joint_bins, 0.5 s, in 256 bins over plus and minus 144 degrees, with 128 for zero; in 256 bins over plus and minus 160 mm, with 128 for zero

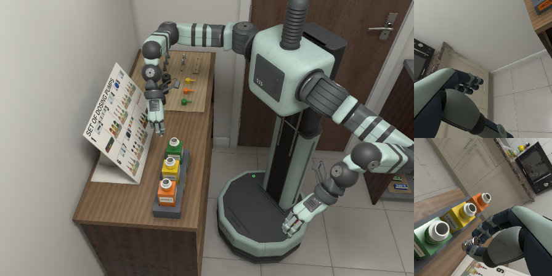R joints 88 46 106 101 68 -5 -95, 505 -118 209, 0 0 -100, 47 88 0, 12, tips 13 26 104, 20 50 106, 5 51 105, -8 36 48. L joints 128 113 76 132 80 7 -74, 341 419 192, 1 0 -100, -100 6 -1, 81, tips 13 10 103, 18 -89 104, 3 -89 105, -11 -90 102. Torso joints 776. Base. Camera 831 685 1067, -38 -57 -73, -84 55 0

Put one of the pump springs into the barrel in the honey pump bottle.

133 107 123 104 127 124 121 0 127 125 129 129 130 128 128 130 129 128 128 129 128 128 128 128 128 128 128 255 128 128 128 128 128 128 128 128 128 128 128 128 129 128 128 128
